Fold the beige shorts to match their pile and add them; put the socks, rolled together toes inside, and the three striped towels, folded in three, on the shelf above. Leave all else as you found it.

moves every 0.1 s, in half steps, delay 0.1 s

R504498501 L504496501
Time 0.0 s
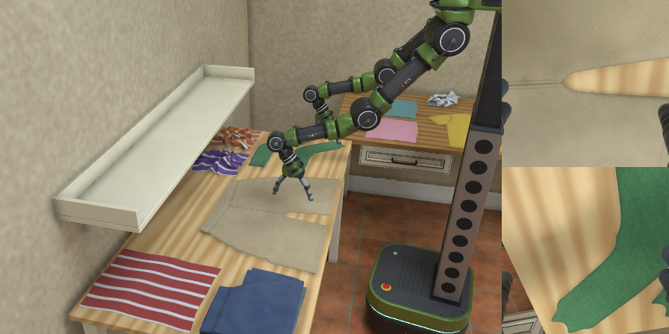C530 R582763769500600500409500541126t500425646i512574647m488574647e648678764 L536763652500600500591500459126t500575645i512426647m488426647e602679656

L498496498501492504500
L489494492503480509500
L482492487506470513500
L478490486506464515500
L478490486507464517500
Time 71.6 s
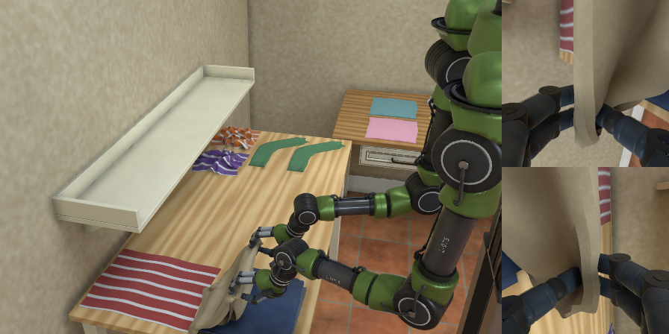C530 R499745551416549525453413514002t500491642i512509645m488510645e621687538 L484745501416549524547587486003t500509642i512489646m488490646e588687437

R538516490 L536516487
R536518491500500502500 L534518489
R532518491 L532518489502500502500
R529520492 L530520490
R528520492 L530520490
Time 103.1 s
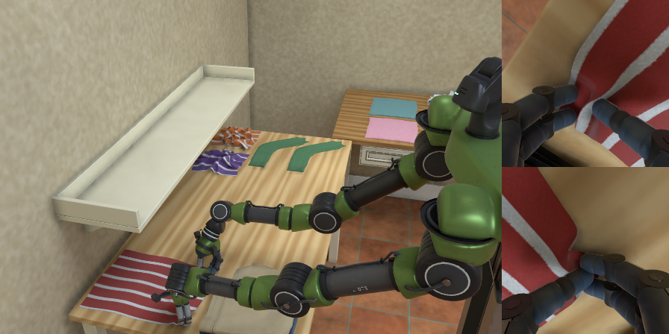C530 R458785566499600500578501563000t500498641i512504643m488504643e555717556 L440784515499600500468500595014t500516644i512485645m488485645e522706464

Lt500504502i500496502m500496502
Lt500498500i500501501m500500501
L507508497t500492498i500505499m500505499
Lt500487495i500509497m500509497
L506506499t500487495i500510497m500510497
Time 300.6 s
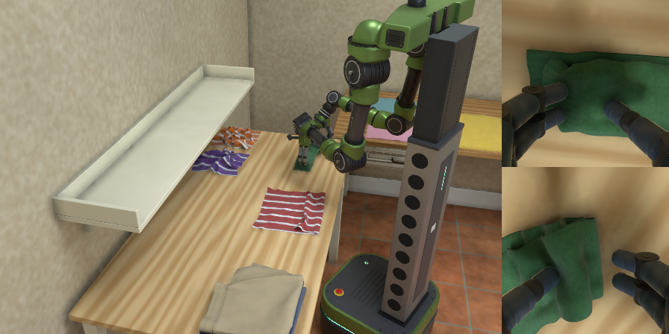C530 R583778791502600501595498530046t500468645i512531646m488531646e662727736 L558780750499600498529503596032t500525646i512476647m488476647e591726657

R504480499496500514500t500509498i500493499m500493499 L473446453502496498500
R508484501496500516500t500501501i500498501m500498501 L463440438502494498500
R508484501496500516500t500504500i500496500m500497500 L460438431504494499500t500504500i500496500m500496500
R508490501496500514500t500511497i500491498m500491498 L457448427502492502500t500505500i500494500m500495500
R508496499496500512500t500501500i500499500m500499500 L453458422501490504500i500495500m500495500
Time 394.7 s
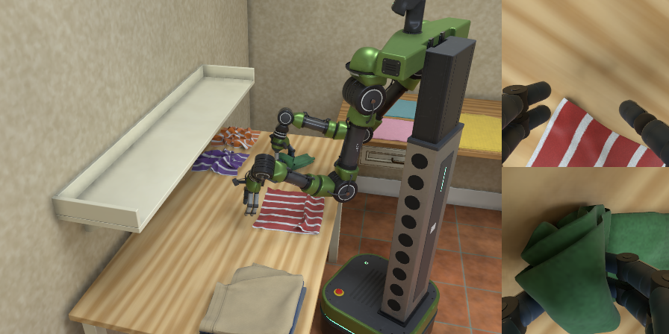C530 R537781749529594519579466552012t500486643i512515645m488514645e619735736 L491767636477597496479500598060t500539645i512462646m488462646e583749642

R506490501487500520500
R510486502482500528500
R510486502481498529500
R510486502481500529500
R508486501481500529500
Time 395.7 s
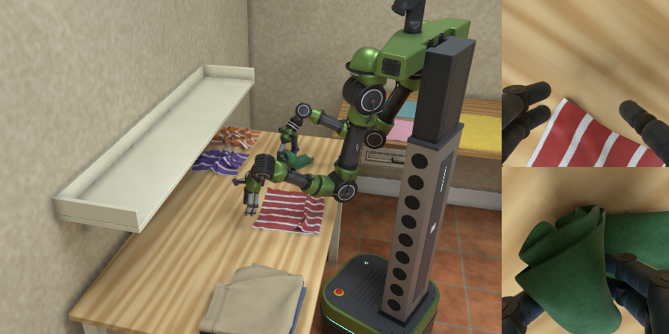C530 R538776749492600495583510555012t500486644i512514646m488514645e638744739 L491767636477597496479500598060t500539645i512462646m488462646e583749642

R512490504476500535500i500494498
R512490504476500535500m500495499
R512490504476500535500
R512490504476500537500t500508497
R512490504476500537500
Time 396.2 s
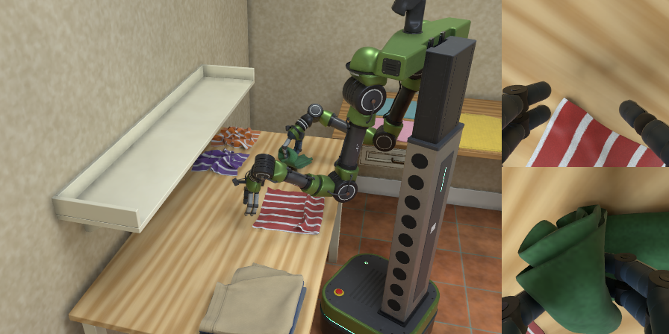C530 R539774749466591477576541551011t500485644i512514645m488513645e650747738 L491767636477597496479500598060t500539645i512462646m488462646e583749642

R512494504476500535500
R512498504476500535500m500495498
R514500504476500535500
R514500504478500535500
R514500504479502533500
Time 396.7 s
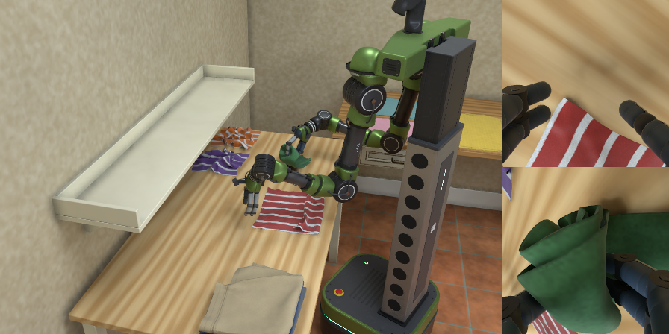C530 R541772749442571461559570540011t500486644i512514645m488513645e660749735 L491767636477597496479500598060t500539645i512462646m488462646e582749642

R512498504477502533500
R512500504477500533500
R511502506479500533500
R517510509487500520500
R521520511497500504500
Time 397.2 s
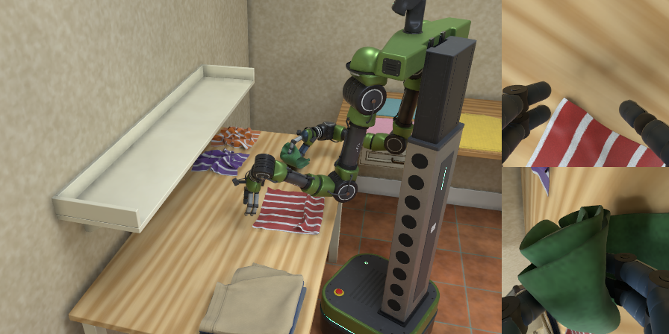C530 R543772750426547451539588526011t500486644i512514645m488513645e662749734 L491767636477597496479500598060t500539645i512462646m488462646e582749642

R517522509508500489500
R511518506513500480500
R506514503518500474500
R504512501518500472500
R504508501513500482500
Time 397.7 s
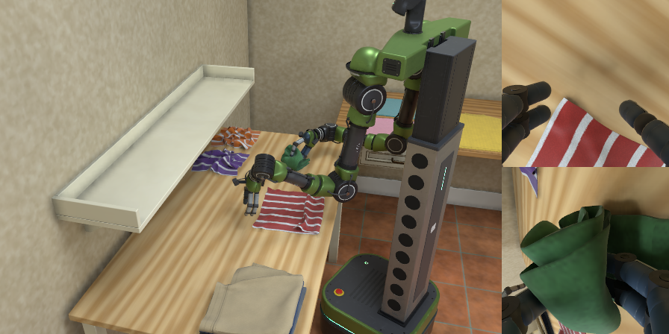C530 R546776752431556454547583531011t500486644i512514645m488513645e663749734 L491766636477597496479500598060t500539645i512462646m488462646e582749642

hold
hold
R502498500
hold
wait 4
R500500500505500493500
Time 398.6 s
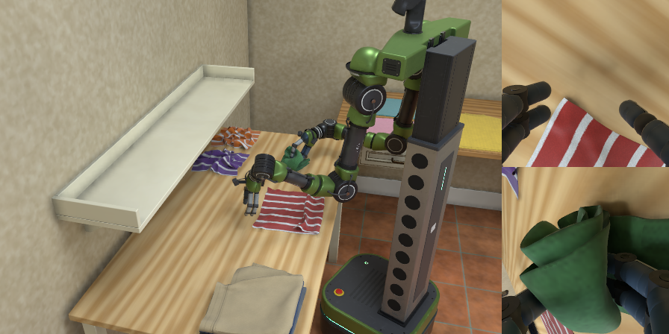C530 R546778752436564458553577536011t500486644i512514645m488513645e663749734 L491767636477597496479500598060t500539645i512462646m488462646e582749642

R500502500508500485500
R498502500513500480500i500494498
R498504498513500480500
R500502500516500476500t500504499i500497499m500498500
R502500500516500474500t500497501i500502501m500503501
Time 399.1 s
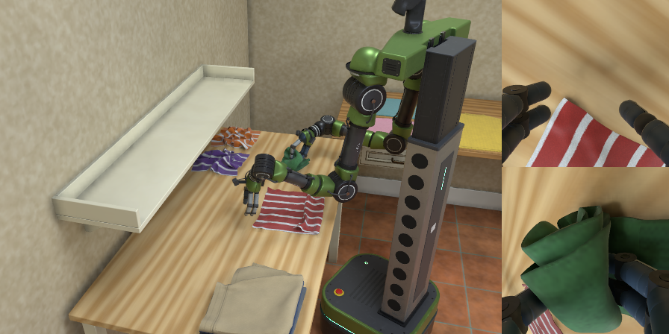C530 R545779752444574463562567541011t500486644i512514646m488513645e661749734 L491767636477597496479500598060t500539645i512462646m488462646e582749642

R506496503518500474500t500492502i500507501m500508501
R506496503516500476500m500506500
R508496503513500480500t500490500i500509500m500509500
R508498503511500483500t500495500i500504500m500504500
R508498503510500485500t500494500i500505500m500506500
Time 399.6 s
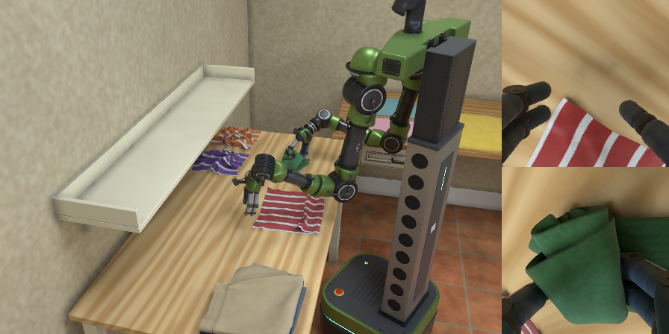C530 R547779753459587473573549548030t500476646i512523647m488523646e658749736 L491767636477597496479500598060t500539645i512462646m488462646e583749642

R508496503510500487500i500504500
R508496503508500487500t500496500i500505500m500505500
R508498503508500489500t500497500i500504500
R506498503507500491500t500496500i500505500m500505500
R508498503505500491500t500496500
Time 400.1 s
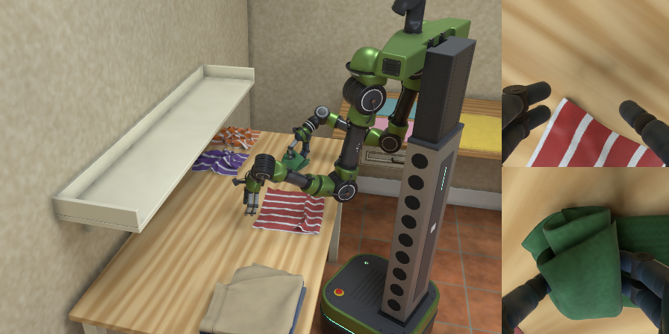C530 R548779754468592479577538551042t500470646i512529647m488529646e656749736 L491767636477597496479500598060t500539645i512462646m488462646e583749642

R508498503505500491500t500495500i500505500m500505500
R508498503505500493500
R508498503505500493500t500495500i500505500m500505500
R508498503505500495500
R507498505503500494500t500495500i500505500m500505500
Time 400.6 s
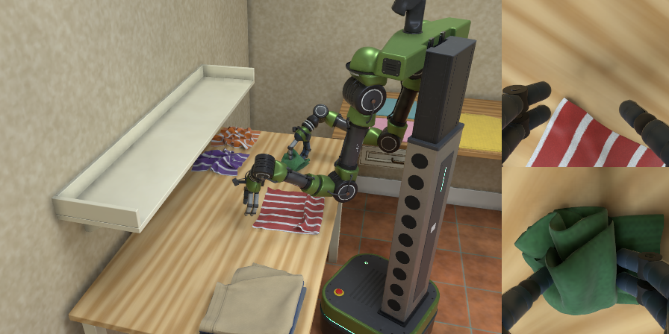C530 R549779754474595483579531553054t500464646i512535647m488535646e654748737 L491767636477597496479500598060t500539645i512462646m488462646e583749642

R507498505503500494500
R507498505503500494500t500495500i500505500m500505500
R508500503
R506500501502500498500
hold
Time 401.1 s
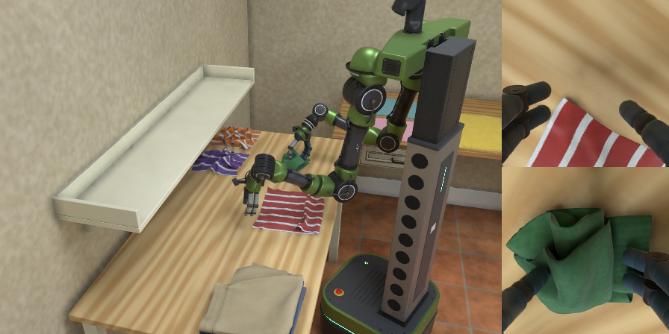C530 R550779755478596485580527553066t500458646i512541647m488541646e653748737 L491767636477597496479500598060t500539645i512462646m488462646e583749642

hold
hold
R502484500503500494500t500498500i500503500m500503500
R502468500508500489500
R502458500510500487500t500498500
R502458498510500485500t500496500i500504500m500504500
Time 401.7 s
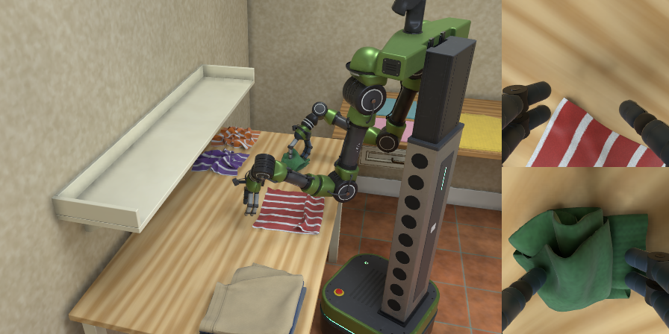C530 R551776756482598488581522554071t500456646i512543647m488543646e651748738 L491766636477597496479500598060t500539645i512462646m488462646e583749642

R497460493511500483500
R489460490511500479500
R484462487514500478500
R484466487513500480500
R489476490510500485500
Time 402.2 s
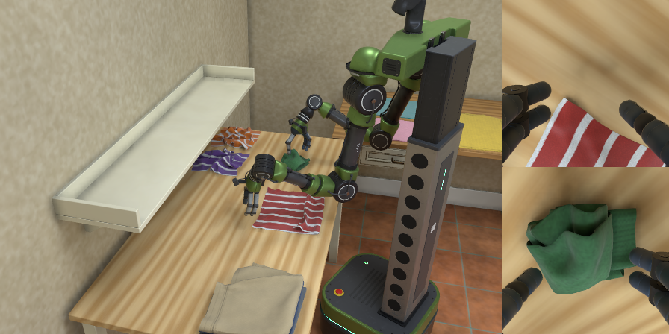C530 R549768754494600496583507555077t500452646i512547647m488547646e643745739 L491766636477597496479500598060t500539645i512462646m488462646e583749642

hold
hold
hold
hold
hold
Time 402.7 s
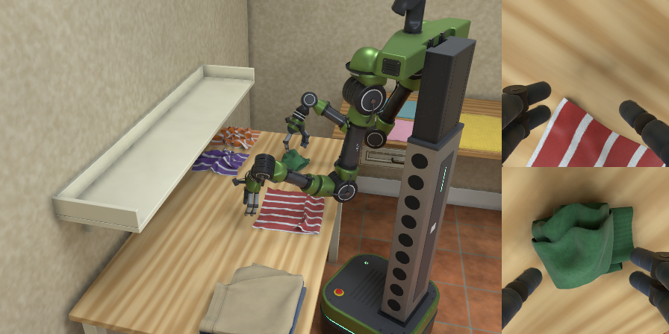C530 R548765753501600500583499555078t500452646i512547647m488547646e638744739 L491767636477597496479500598060t500539645i512462646m488462646e583749642

hold
R502500500
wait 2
R499500494503500494500t500491500i500508500m500508500
R496498485508500489500t500483500i500517500m500517500
R493496481511500483500
R493494481511500483500
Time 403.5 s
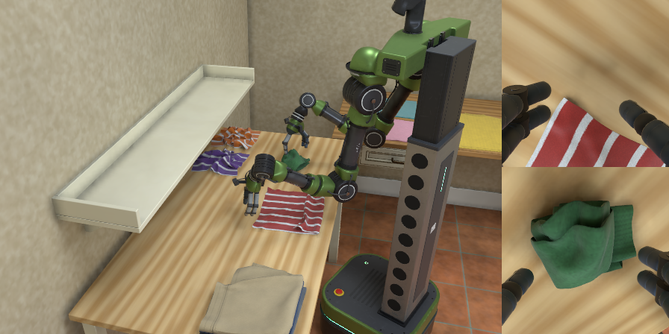C530 R547765752505600503583494555100t500441646i512558647m488558647e636743739 L491766636477597496479500598060t500539645i512462646m488462646e583749642

R496504485508500489500
R499514492
R500524498t500499500
R502526500
R502526500
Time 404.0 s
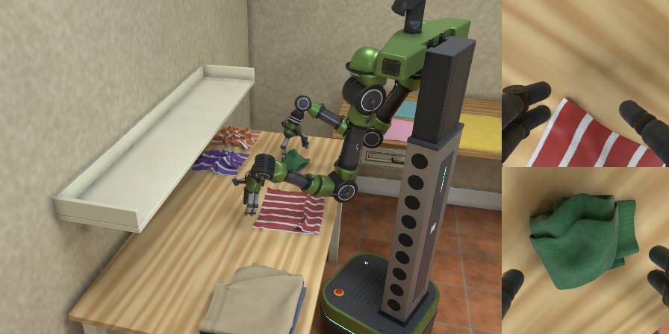C530 R546769750511599507582486555111t500435646i512563647m488563646e633742738 L491766636477597496479500598060t500539645i512462646m488462646e583749642

R500526500
R500526498
R502528498
R502530500
R502534500
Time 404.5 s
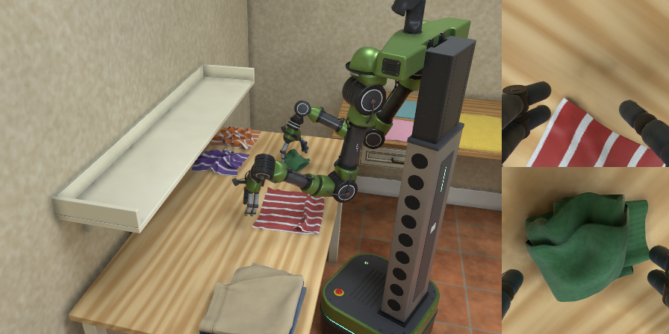C530 R546774749511599507582486555112t500435646i512563647m488563646e634743737 L491767636477597496479500598060t500539645i512462646m488462646e583749642

R502536500
R504534501
R502524500
R502510500
hold
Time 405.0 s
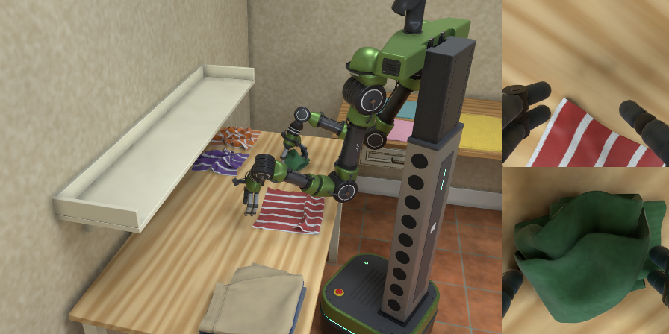C530 R546781750511599507582486555112t500435646i512563647m488563646e636744737 L491767636477597496479500598060t500539645i512462646m488462646e583749642

hold
R502496498t500503500i500498500m500498500
R504496499502500498500t500503501m500497501
R504496499t500502500i500498500m500497500
R504496501503500496500t500501500
Rt500505501i500497501m500496501
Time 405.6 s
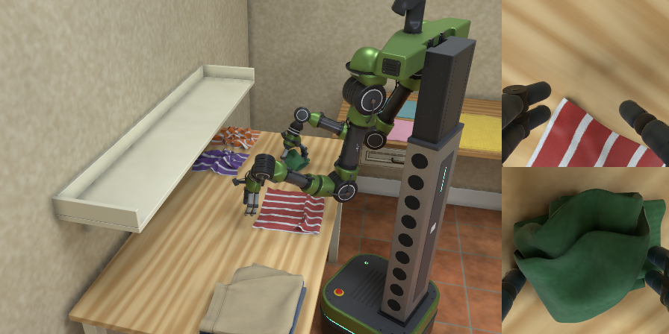C530 R546781749512599508582485555107t500437646i512561647m488560647e636743737 L491767636477597496479500598060t500539645i512462646m488462646e583749642

R502496500t500504500i500496500m500495500
R504496501502500498500
Rt500505499i500494499
R504498501502500498500t500503499i500497499m500496499
R504498501501500496500t500506500i500496500m500496500
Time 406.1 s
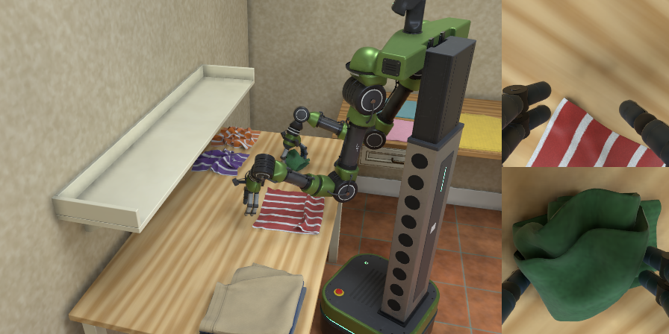C530 R546781749514599510582483555093t500444646i512554647m488554647e635743737 L491767636477597496479500598060t500539645i512462646m488462646e583749642

Ri500495500m500495500
R502498500500500498500t500505500i500495500m500495500
R504498501502500498500t500504500i500495500m500495500
Rt500504500i500495500m500495500
R504498501502500498500t500505500i500495500m500495500
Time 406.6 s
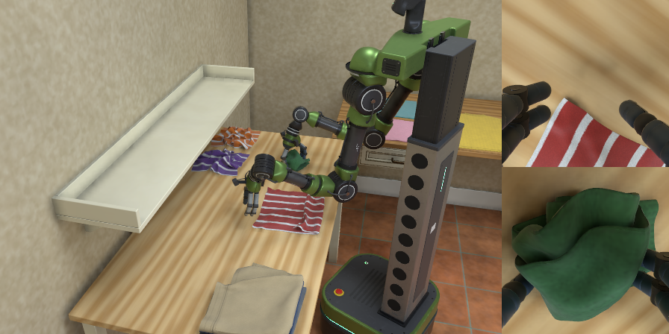C530 R547780750516598511582481554080t500450646i512548647m488547647e634743737 L491767636477597496479500598060t500539645i512462646m488462646e583749642

Ri500495500m500495500
R504498501502500498500t500504500i500495500m500495500
R504498501503500496500t500505500i500495500m500495500
Ri500495500m500495500
Rt500508500i500495500m500495500
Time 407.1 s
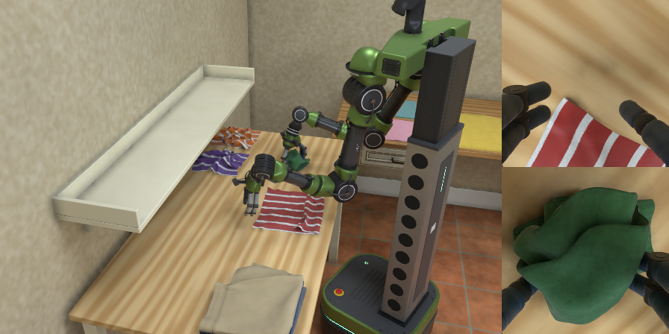C530 R547780750518598512581478554067t500457646i512541647m488540647e634743736 L491767636477597496479500598060t500539645i512462646m488462646e583749642

R502498502500500498500t500505500i500495500m500495500
Rt500505500i500495500m500495500
R504498503502500498500t500505500i500495500m500495500
R504500501502500498500t500505500i500495500m500495500
R504498501502500498500t500505500i500495500m500495500
